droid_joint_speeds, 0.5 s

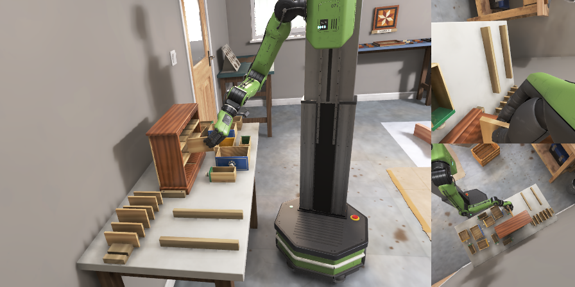R joints -4 27 101 -52 -29, 494 -395 170, 21 -68 -70, 91 40 -11, 1, tips 16 37 124, 19 54 126, 4 52 124, -12 50 121. Torso joints 866. Base. Camera 1428 111 663, -81 -42 -42, -41 91 -11

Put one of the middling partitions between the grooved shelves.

[-0.02, 0.03, -0.07, 0.14, -0.08, 1.00, 0.000, 0.000, 0.000, 0.000, 0.000, 0.000, 0.000, 0.000, 0.000, 0.000, 0.000, 0.000, 0.000, 0.000, 0.000, 0.000]
